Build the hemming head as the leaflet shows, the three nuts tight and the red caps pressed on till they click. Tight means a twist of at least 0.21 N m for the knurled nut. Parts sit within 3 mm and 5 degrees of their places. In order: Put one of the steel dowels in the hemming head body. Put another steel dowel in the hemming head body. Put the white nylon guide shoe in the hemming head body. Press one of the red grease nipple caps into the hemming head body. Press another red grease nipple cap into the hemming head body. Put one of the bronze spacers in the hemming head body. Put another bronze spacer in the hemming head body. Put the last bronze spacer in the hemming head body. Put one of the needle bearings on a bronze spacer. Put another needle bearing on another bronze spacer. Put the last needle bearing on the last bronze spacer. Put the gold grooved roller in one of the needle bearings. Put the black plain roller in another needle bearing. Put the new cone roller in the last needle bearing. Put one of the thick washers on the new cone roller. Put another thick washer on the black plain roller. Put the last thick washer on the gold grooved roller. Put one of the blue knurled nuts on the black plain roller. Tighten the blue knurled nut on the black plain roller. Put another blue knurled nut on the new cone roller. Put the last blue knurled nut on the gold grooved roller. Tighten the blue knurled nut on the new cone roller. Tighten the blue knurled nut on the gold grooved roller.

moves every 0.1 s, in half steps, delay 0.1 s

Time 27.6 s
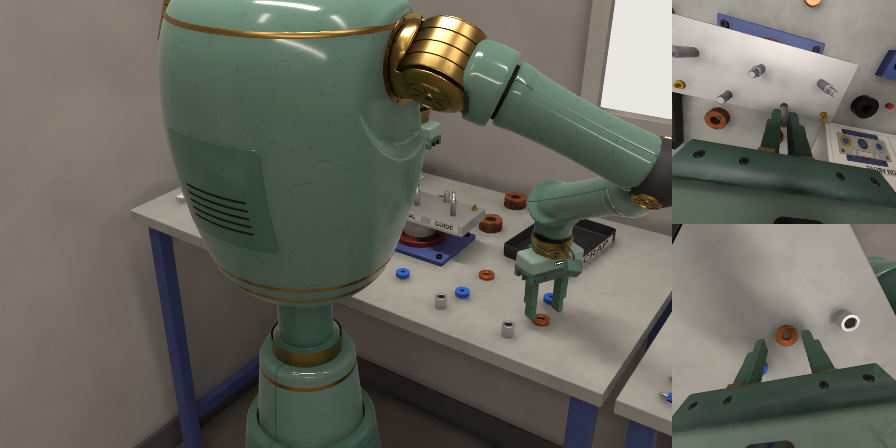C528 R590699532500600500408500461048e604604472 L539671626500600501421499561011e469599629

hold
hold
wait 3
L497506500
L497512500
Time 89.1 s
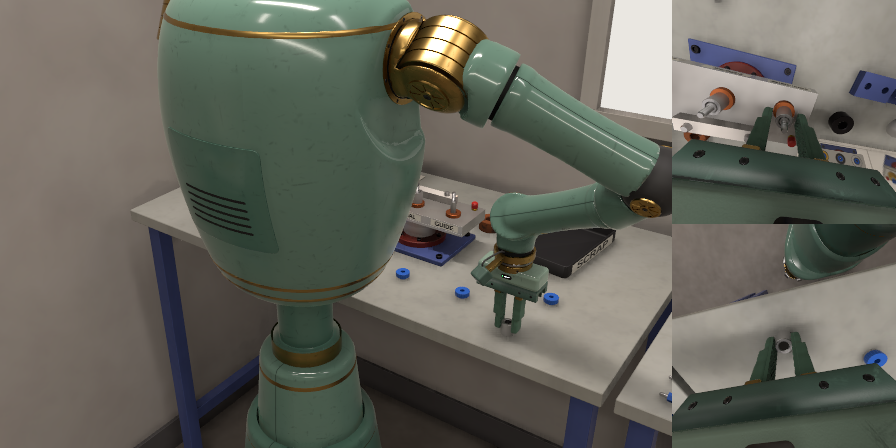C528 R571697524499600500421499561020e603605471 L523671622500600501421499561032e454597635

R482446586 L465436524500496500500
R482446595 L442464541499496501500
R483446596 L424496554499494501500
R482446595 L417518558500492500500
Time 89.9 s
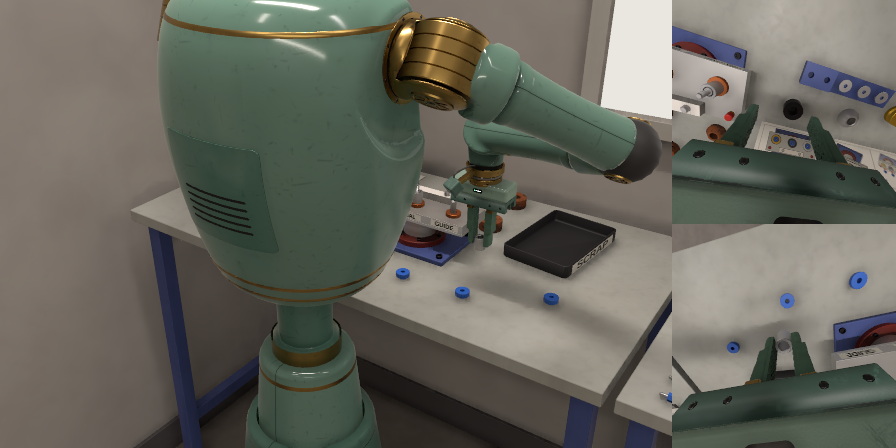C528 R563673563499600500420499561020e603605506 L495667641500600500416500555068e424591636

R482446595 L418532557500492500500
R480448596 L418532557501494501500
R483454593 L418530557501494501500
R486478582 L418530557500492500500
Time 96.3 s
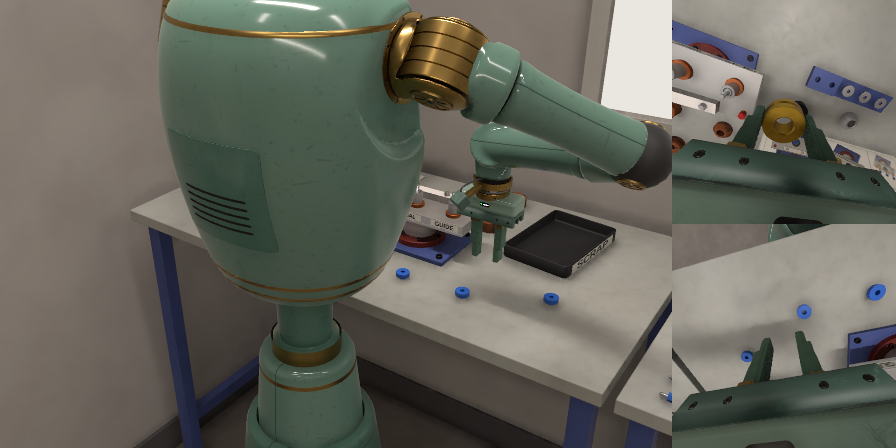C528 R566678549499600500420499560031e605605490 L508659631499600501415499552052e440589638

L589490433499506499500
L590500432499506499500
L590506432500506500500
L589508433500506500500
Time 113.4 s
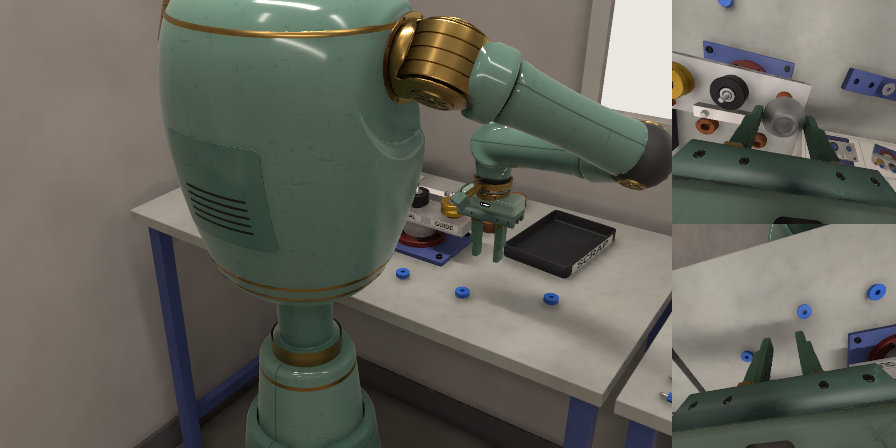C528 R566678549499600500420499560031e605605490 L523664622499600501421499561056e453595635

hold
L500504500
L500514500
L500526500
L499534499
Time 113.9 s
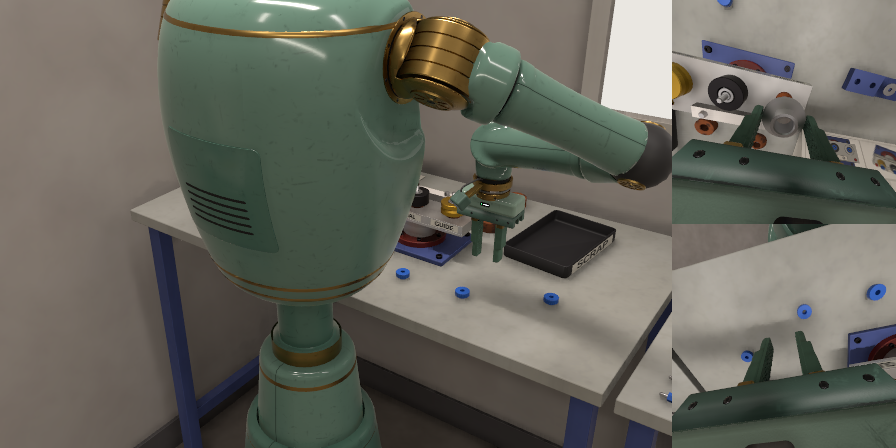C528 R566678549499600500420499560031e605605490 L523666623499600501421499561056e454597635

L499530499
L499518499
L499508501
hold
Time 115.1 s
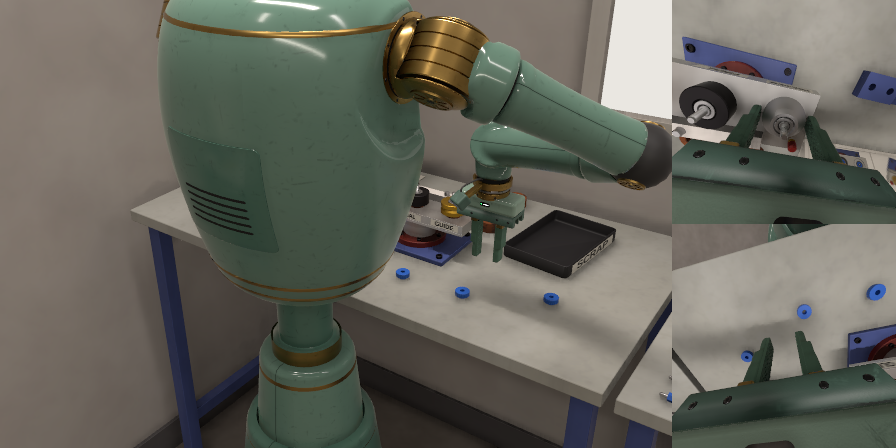C528 R566678549499600500420499560031e605605490 L523677623499600501421499561066e455602632

hold
L497494500
L496470501
L493442504500502500500
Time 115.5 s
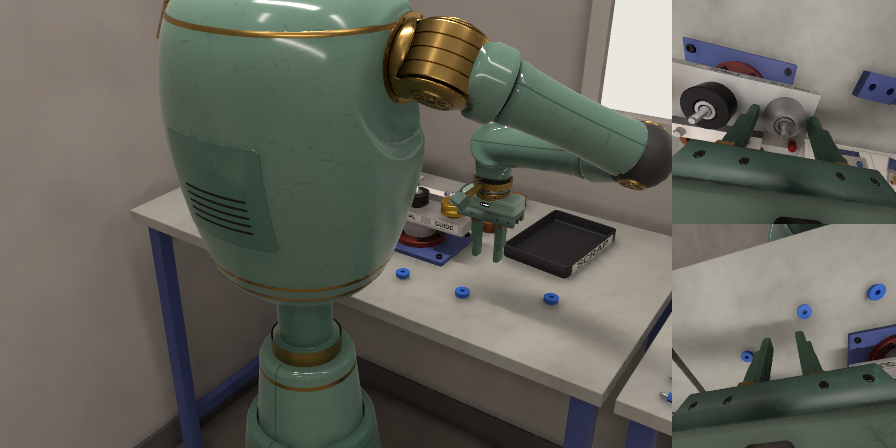C528 R566678549499600500420499560031e605605490 L522675623499600501421499561066e454601633

L473428516500508500500
L448430527500514500500
L427458540500522500500
L414490547499526501480
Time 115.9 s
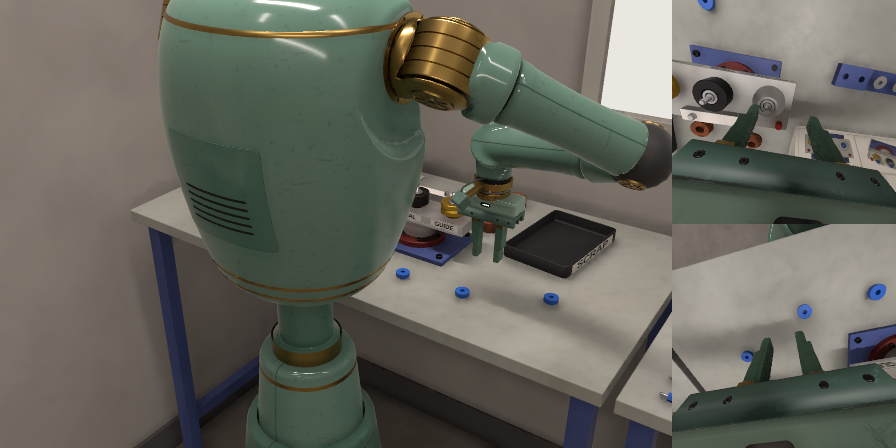C528 R566678549499600500420499560031e605605490 L513662628500600501428499569066e442593637

L411518550499526501500
L412536548500524500500
L415542548500524500500
L415542548500524500500
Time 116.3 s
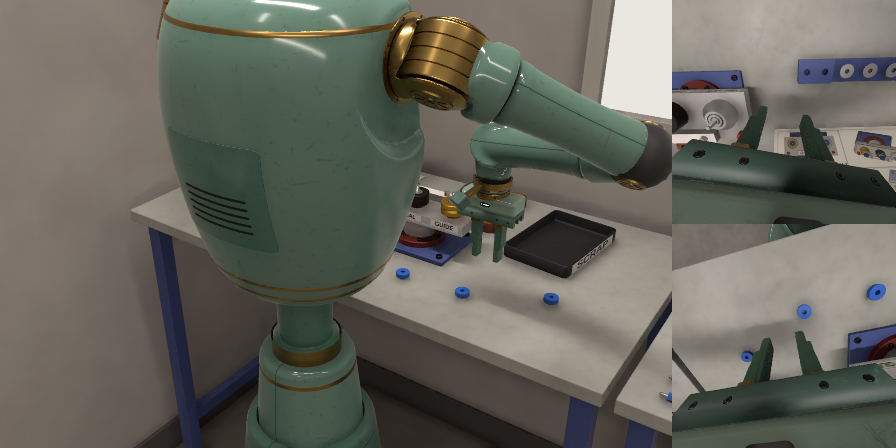C528 R566678549499600500420499560031e605605490 L496667637500600500440500580046e428593636

L414542547501524501500
L415542545501526501500
L417542547500526500500
L417542547500524500500
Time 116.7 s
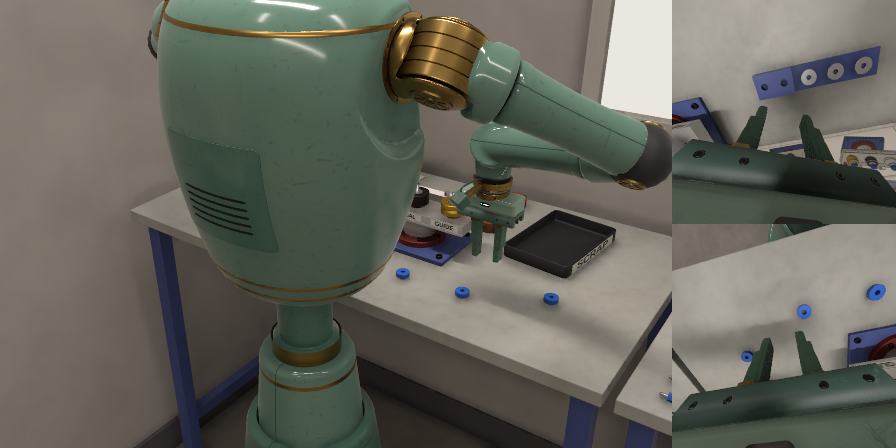C528 R566678549499600500420499560031e605605490 L475678648500600500459500591046e411594631

L414542547500524500500
L414542547501526501500
L417542547503526500500
L420542544501524499500
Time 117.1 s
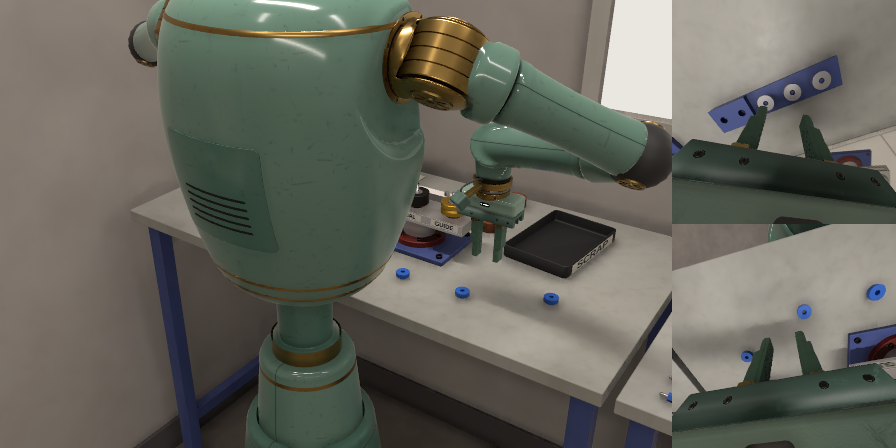C528 R566678549499600500420499560031e605605490 L456687658500600500476500597046e403594628

L432540537500520500500
L451536527501514501500
L475522514
L493506504500502500500
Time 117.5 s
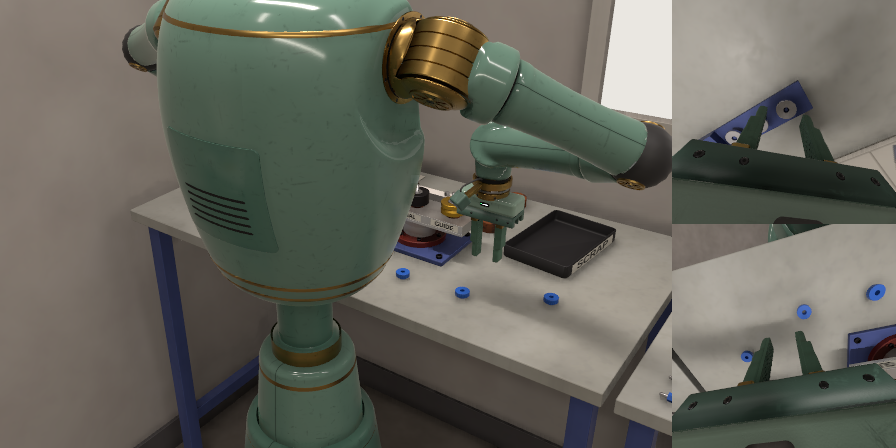C528 R566678549499600500420499560031e605605490 L445695664500600500487500599046e402596626

hold
L501498499
hold
hold
L500514500
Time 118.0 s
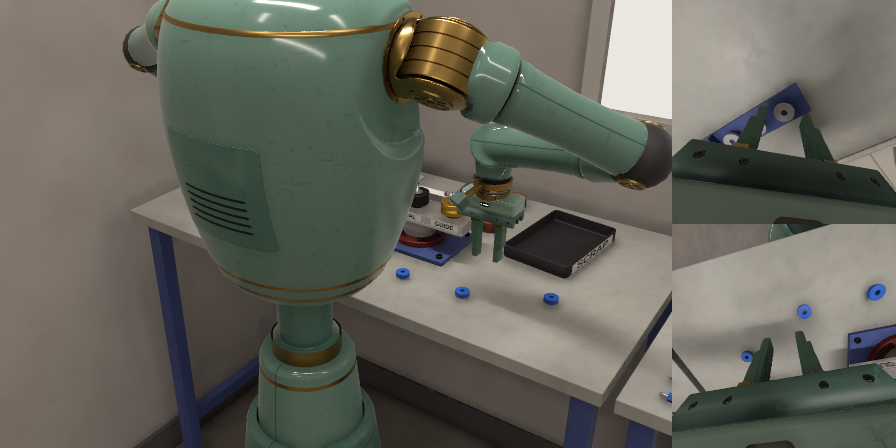C528 R566678549499600500420499560031e605605490 L445695664500600500487500599046e402596626

L500526500
L500522500e511508503
L500512500e507498504
Le503502500
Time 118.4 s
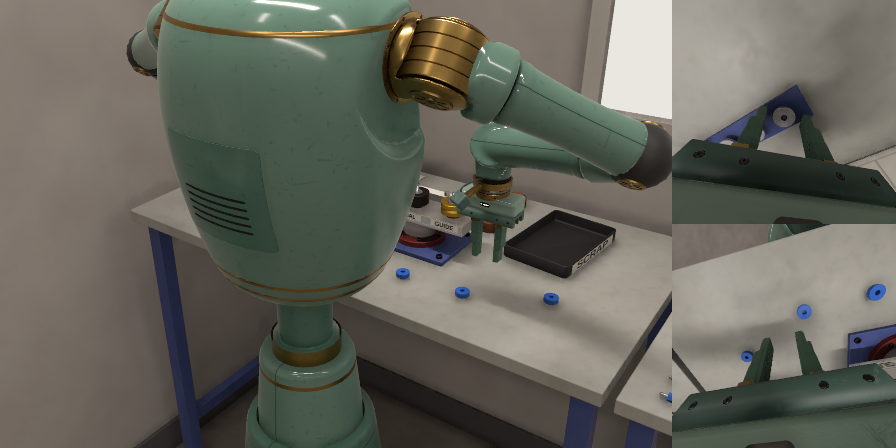C528 R566678549499600500420499560031e605605490 L445699664500600500487500599046e404598627

hold
hold
R499500499 L499500499500500500460
L499500499500500500460
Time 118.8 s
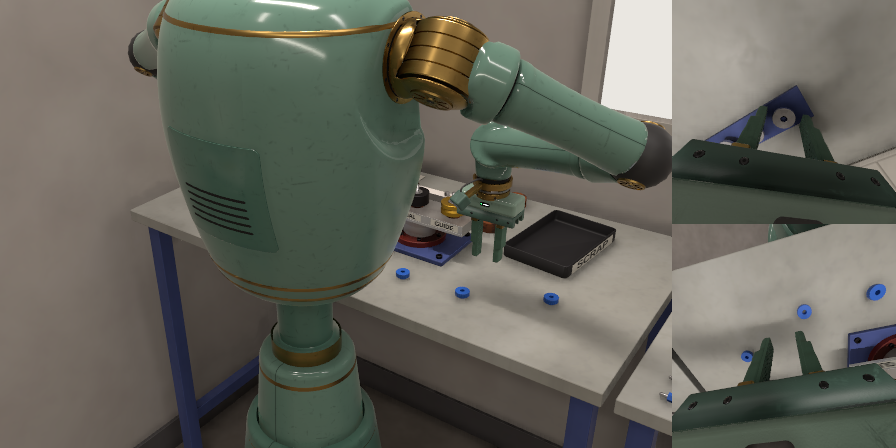C528 R566678549499600500420499560031e605605490 L445699664500600500487500599046e404598626

L500498500500500500466
hold
L503496497
L517476489
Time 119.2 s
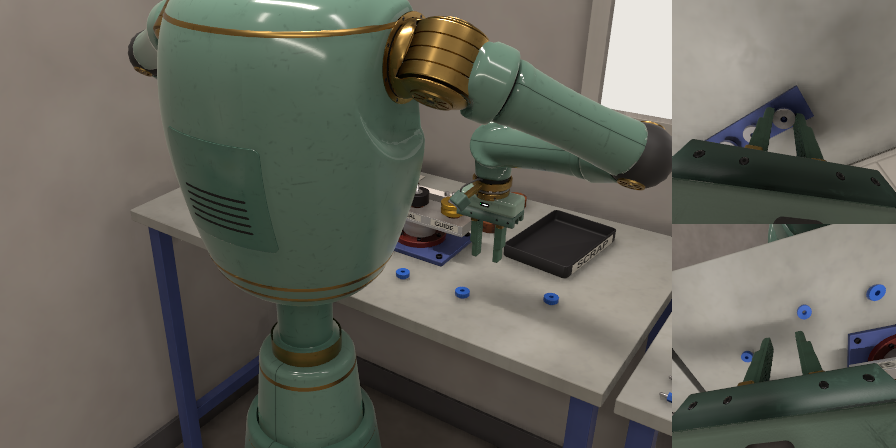C528 R566678549499600500420499560031e605605490 L445699664500600500487500599028e404598626

L535456479
L559450466
L578452456500500500500
L586456453
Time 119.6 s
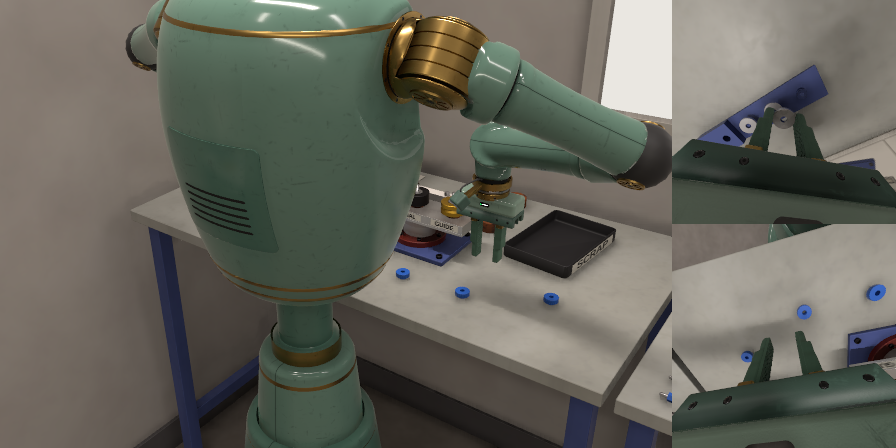C528 R566678549499600500420499561031e605605490 L457689657500600501487499599028e404595628

L588458452
L586458450e542498520
L586456450
L586456450
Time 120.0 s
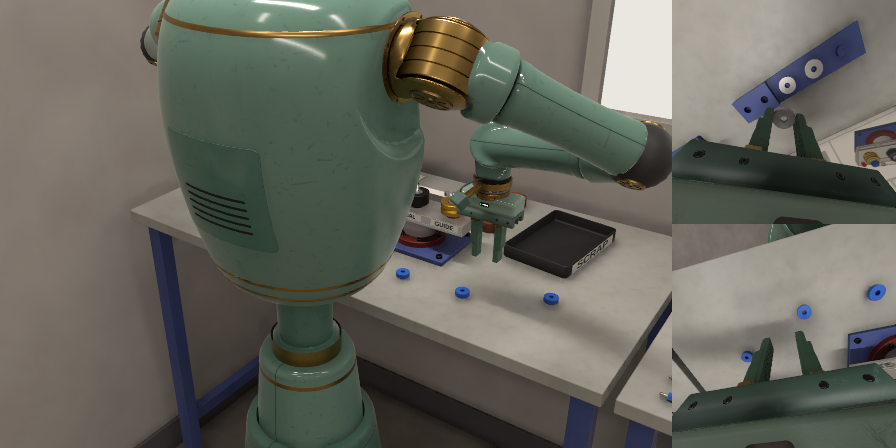C528 R566678549499600500420499560031e605605490 L477680647500600501487499599028e413595632

L586458450
L586458450
L588458449
L586458450
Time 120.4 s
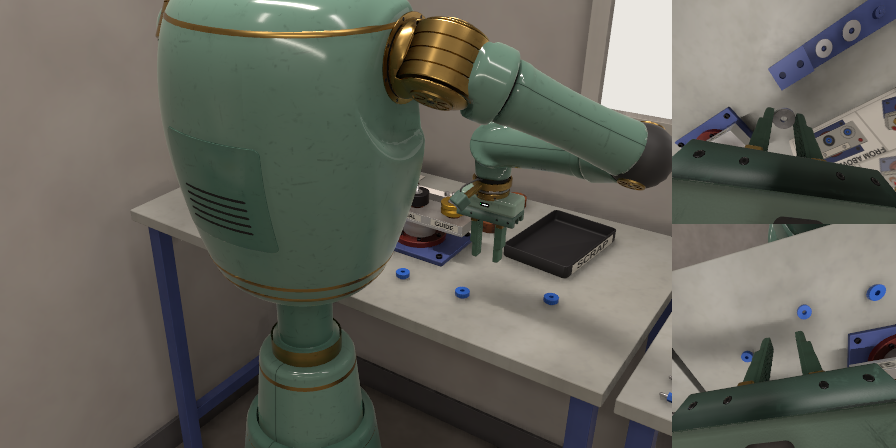C528 R566678549499600500420499560031e605605490 L496671637500600501487499599028e427595635

L586458450
L588462449
L586470450
L573492457
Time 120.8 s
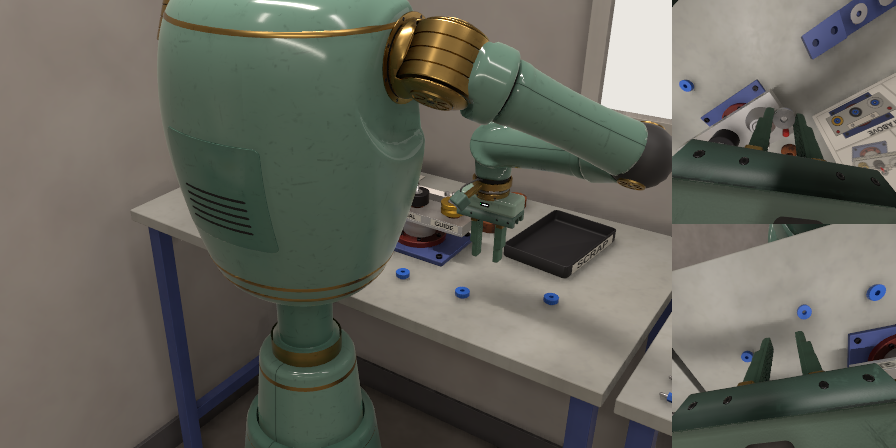C528 R566678549499600500420499560031e605605490 L515663627499600501487499599028e445594637

L555510467
L528512483
L508504494
hold
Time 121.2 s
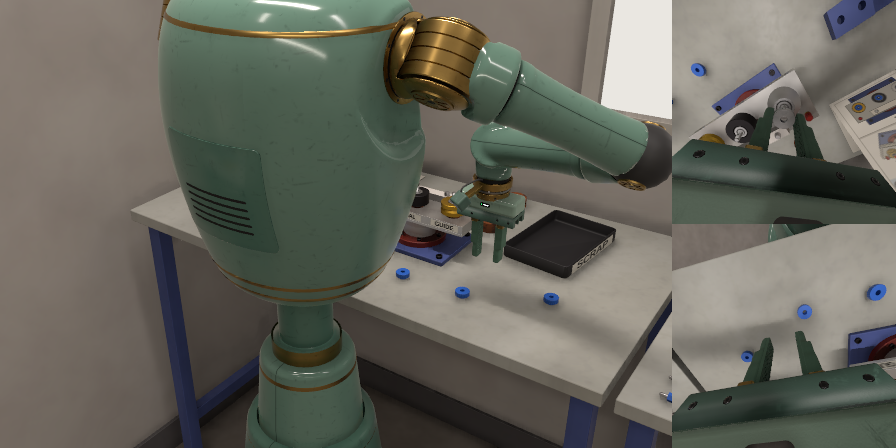C528 R566678549499600500420499560031e605605490 L523665623500600501487499599028e453596635

L499500499
hold
hold
L500504500
L497510500
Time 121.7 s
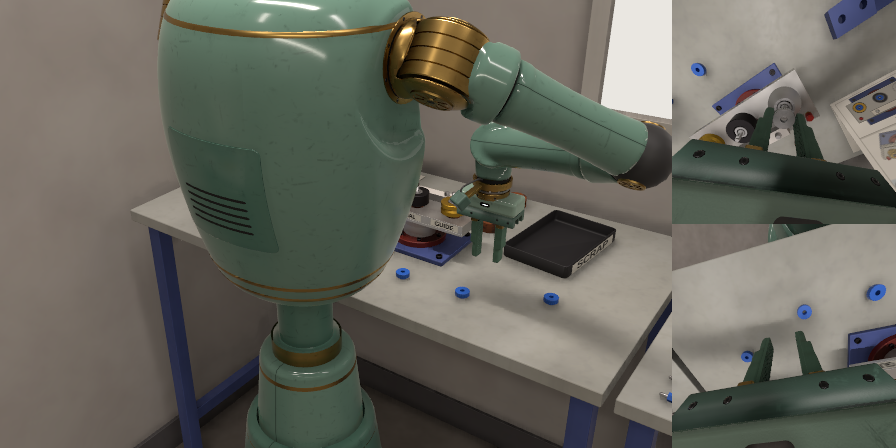C528 R566678549499600500420499560031e605605490 L523665622500600501487499599028e453596635

L499510499
L500508500500504500500
L500508500500516500500
L499508501500528500500
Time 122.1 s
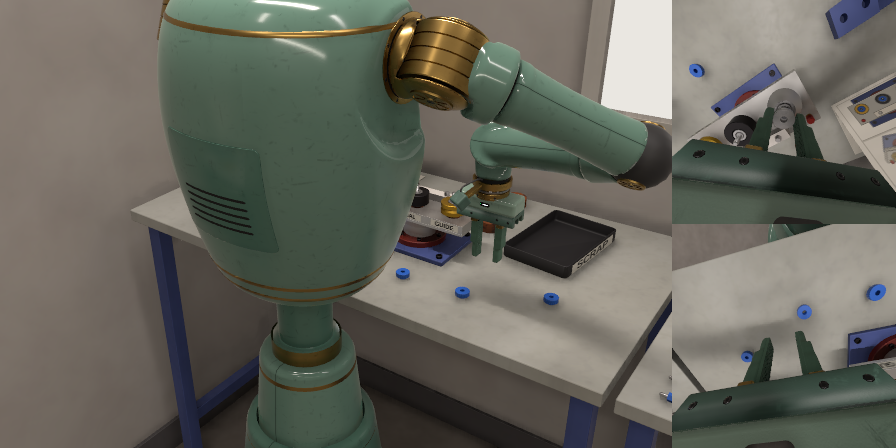C528 R566678549499600500420499560031e605605490 L523667622500600501490499599028e453598634

L500504500500522500500
hold
hold
L499512499
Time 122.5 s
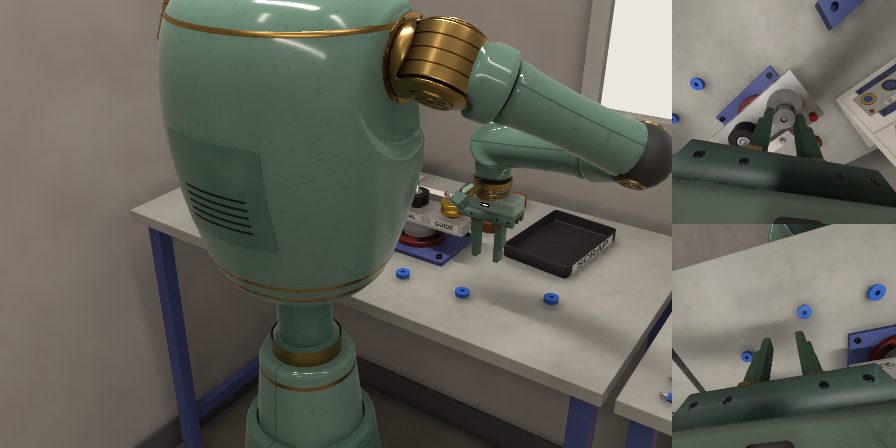C528 R566678549499600500420499560031e605605490 L523668623500600501502499600028e453598634

L499522499
L500520500
L500512500500500500515
L499506499500500500512
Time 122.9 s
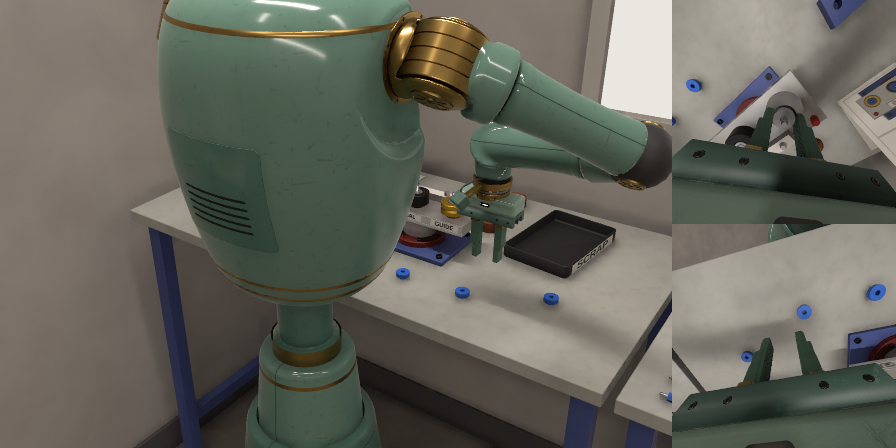C528 R566678549499600500420499560031e605605490 L523672623499600501502499600028e453600633

L499502499
hold
L499494501
L490468504
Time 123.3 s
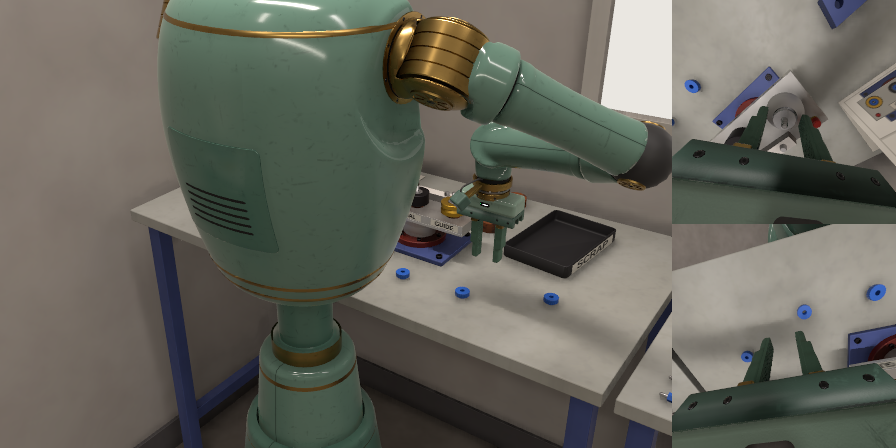C528 R566678549499600500420499560031e605605490 L523672622499600501502499600043e453601633

L477446511500498500500
L449462526500496500500
L422494541500494500506
L410522548500494500500
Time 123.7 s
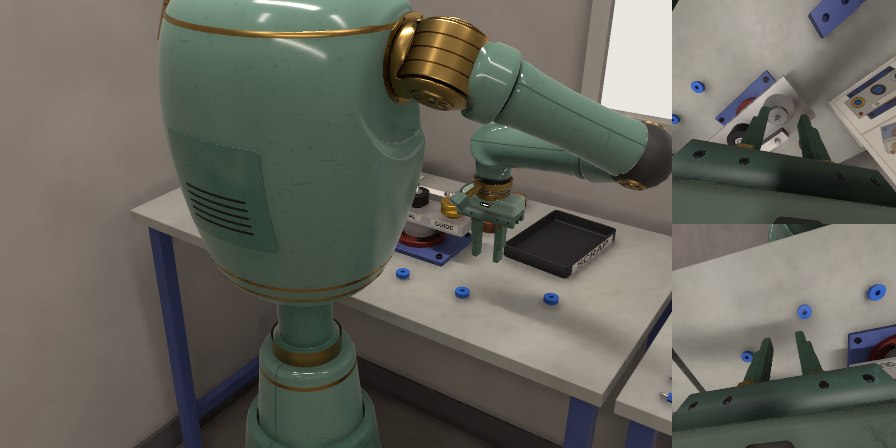C528 R566678549499600500420499560031e605605490 L515665626500600501500499600040e442595636

L407538548499494501500
L408544547499494501500
L410546548500494500500
L410546548
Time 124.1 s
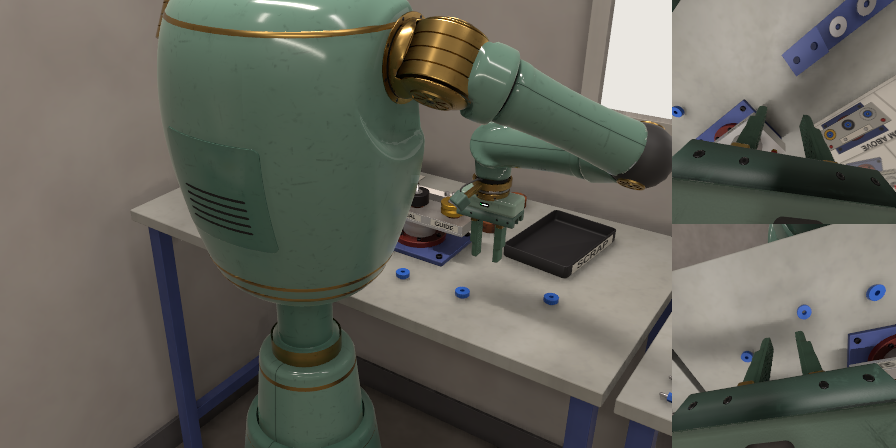C528 R566678549499600500420499560031e605605490 L495673637500600500495500600046e424597634

L410546548500494500500
L410544548500494500500
L411544547500494500500
L410544545501494501500
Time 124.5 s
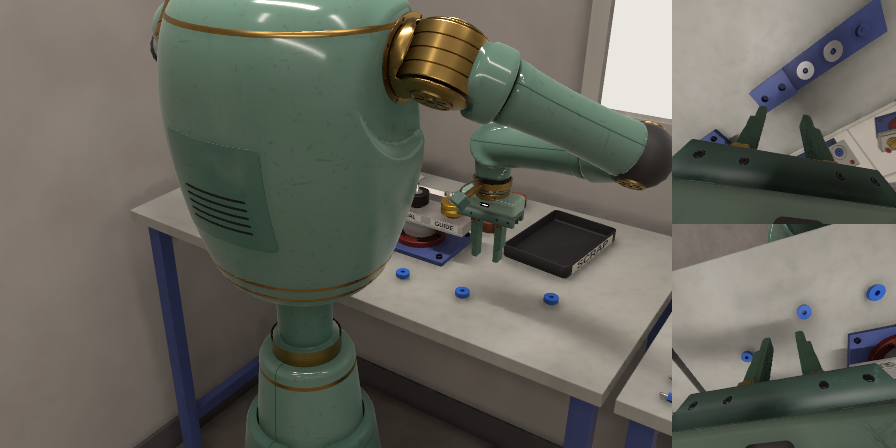C528 R566678549499600500420499560031e605605490 L475683647500600500492500600046e411596630

L411544544501494501500
L427544537501496499500
L446540528501496499500
L470522516
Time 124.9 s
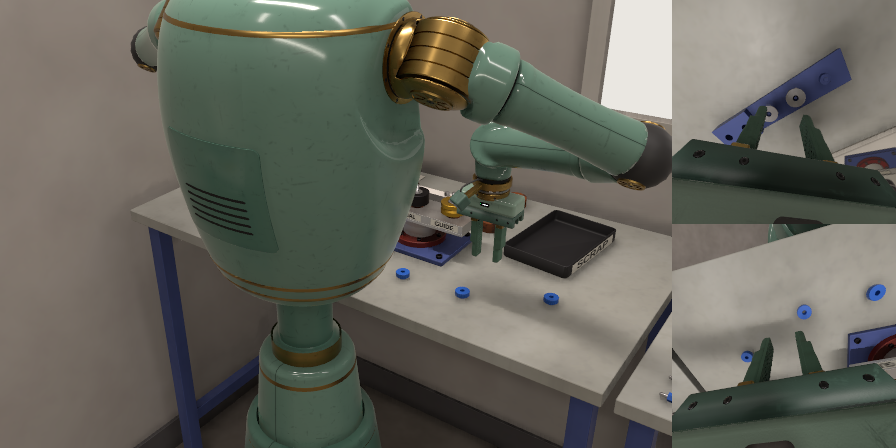C528 R566678549499600500420499560031e605605490 L457693655500600500488500599046e405597627

hold
hold
L501500499
hold
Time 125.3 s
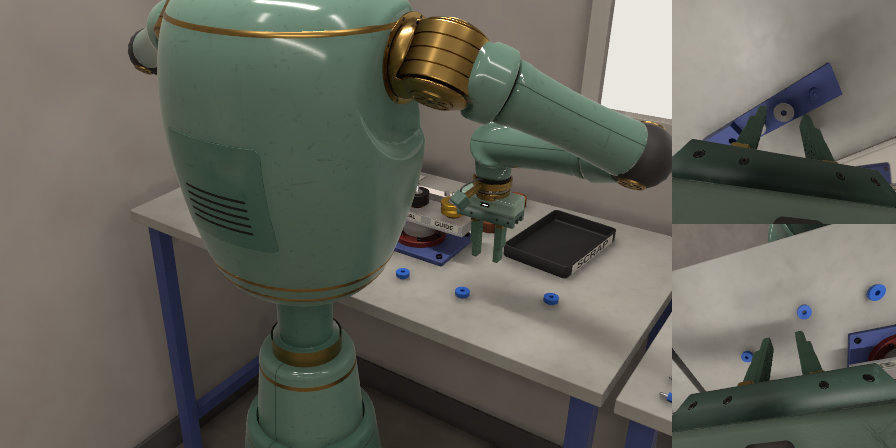C528 R566678549499600500420499560031e605605490 L455695656500600501487499599046e404597627

hold
L500514500
L500526500
L500522500
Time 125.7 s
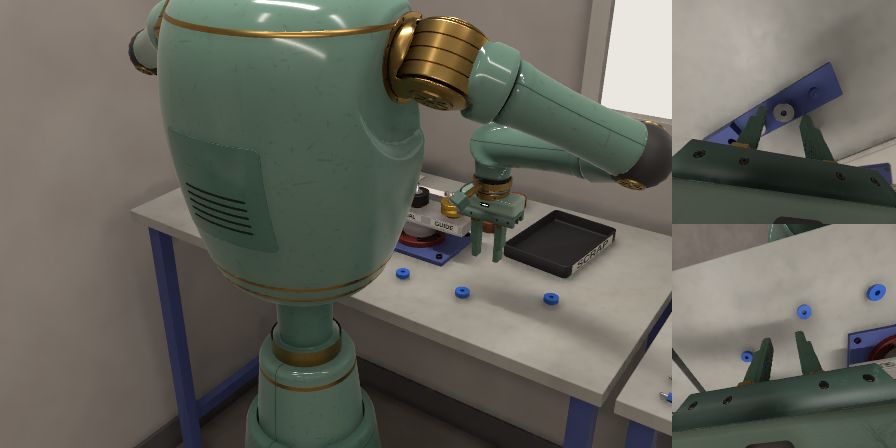C528 R566678549499600500420499560031e605605490 L455697656500600501487500599046e406599627

L501510499
L499504499
hold
hold
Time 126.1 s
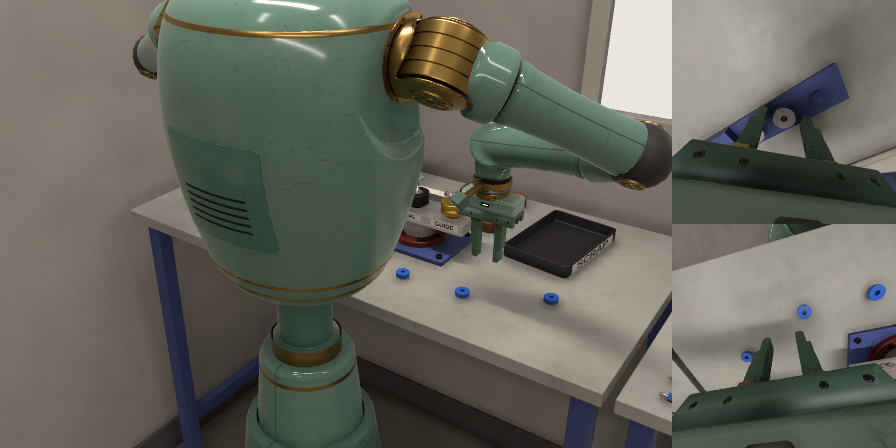C528 R566678549499600500420499560031e605605490 L455699657500600501487499599046e406600627

L500498500500500500460
L500498500500500500460
L500500500500500500460
L500500500
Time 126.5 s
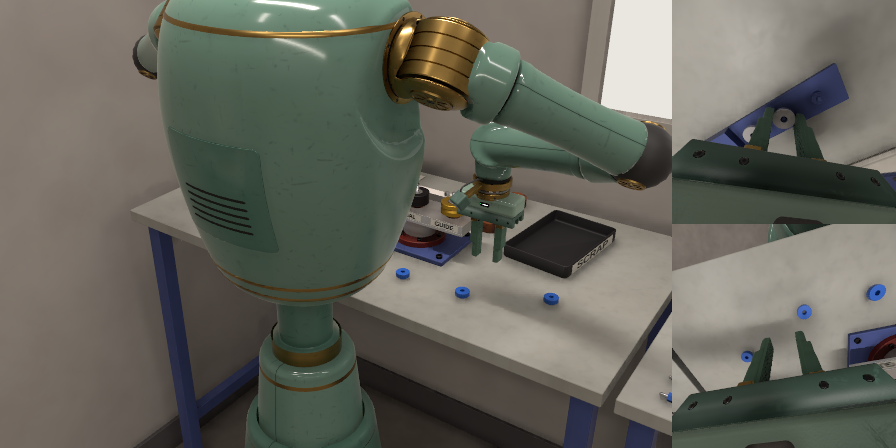C528 R566678549499600500420499560031e605605490 L455699657500600501487499599028e406600627

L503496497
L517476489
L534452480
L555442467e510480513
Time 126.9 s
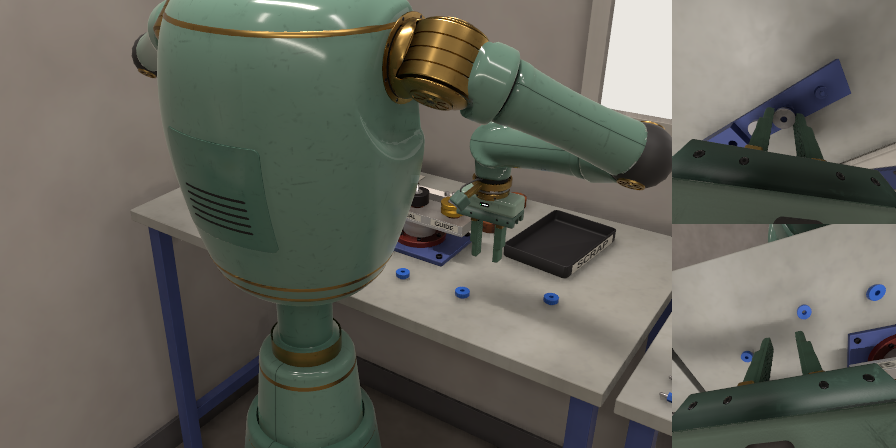C528 R566678549499600500420499560031e605605490 L459694654500600501487499599028e406598627

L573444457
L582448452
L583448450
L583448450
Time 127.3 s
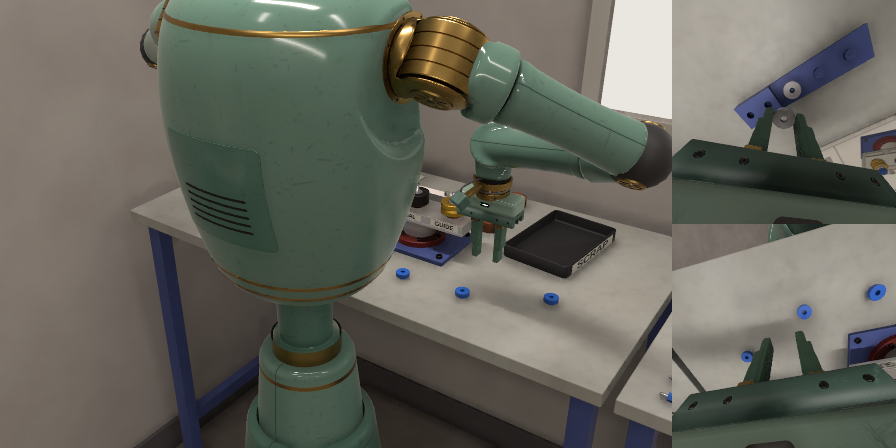C528 R566678549499600500420499560031e605605490 L473684646500600501487499599029e410596630

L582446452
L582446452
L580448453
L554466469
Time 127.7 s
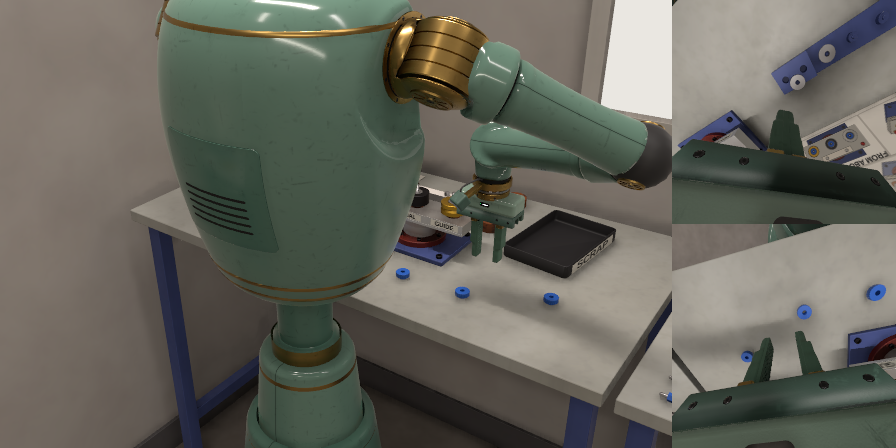C528 R566678549499600500420499560031e605605490 L494671635500600501487499599000e424596635

hold
hold
L496502501500498500540
L489516506500482500540
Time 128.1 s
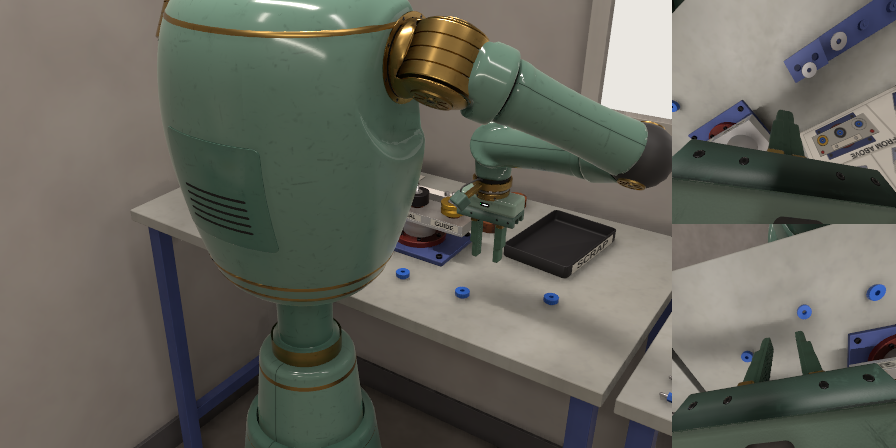C528 R566678549499600500420499560031e605605490 L496670634500600501486499599013e427596635

L477532511500464500534
L463548517500450500500
L455558523499438499500
L453564524499434499500
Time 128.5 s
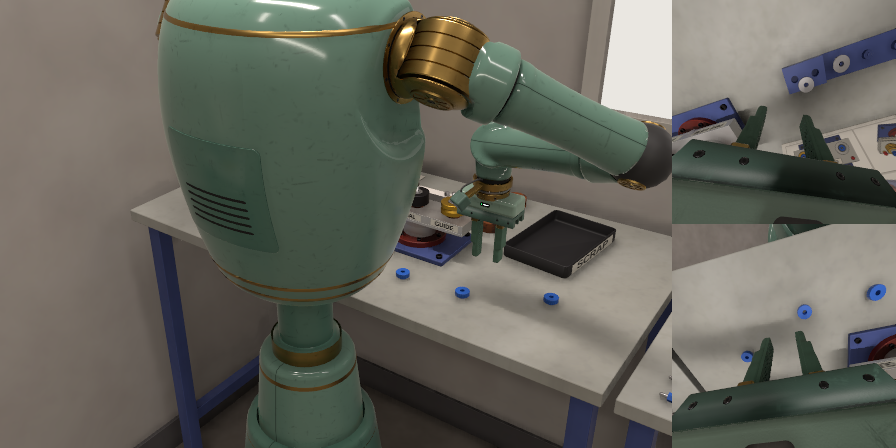C528 R566678549499600500420499560031e605605490 L489679637500600500452500588047e422599633

L456562524500436500500
L465554518501448499500
L473544513501464499500
L486526506500482500500
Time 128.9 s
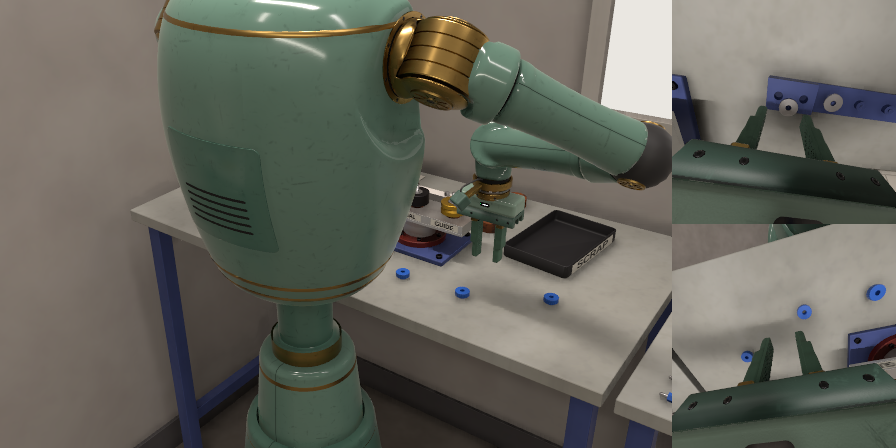C528 R566678549499600500420499560031e605605490 L482691641500600500424500565047e419602631

L496508501
hold
hold
L500514500
L501526499
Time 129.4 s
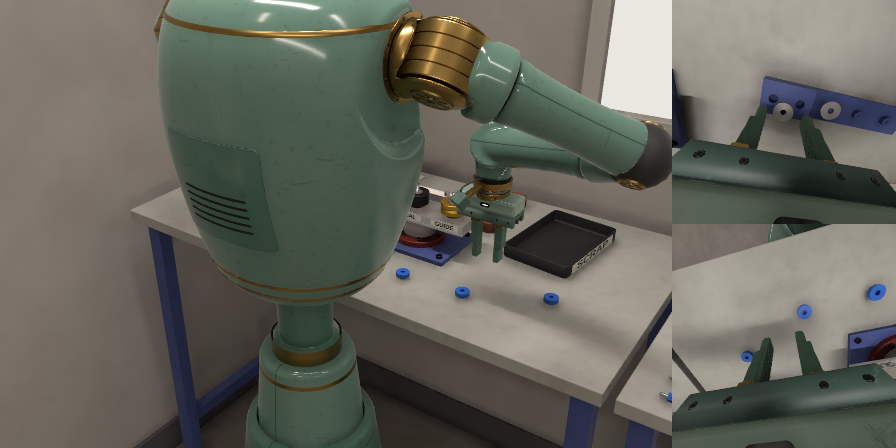C528 R566678549499600500420499560031e605605490 L481693642500600500421500561047e419604630

L501522499
L501512499
hold
hold
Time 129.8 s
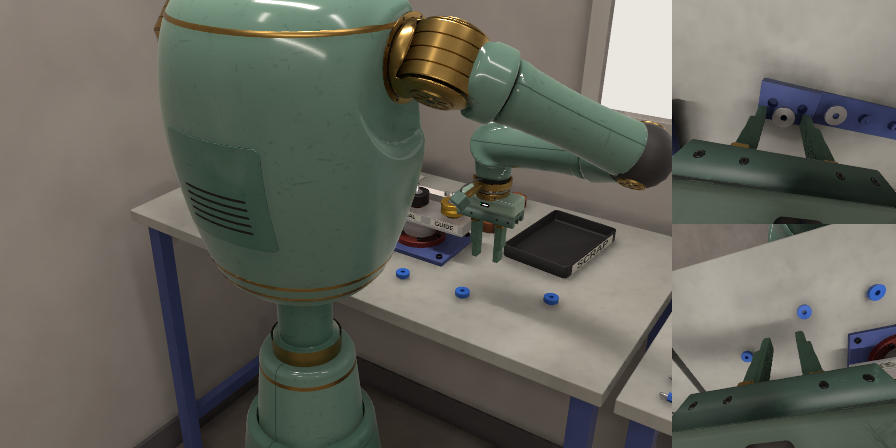C528 R566678549499600500420499560031e605605490 L481697641500600500421500561047e420606629

L499498501500500500460
L499498501500500500460
L500500500500500500465
hold
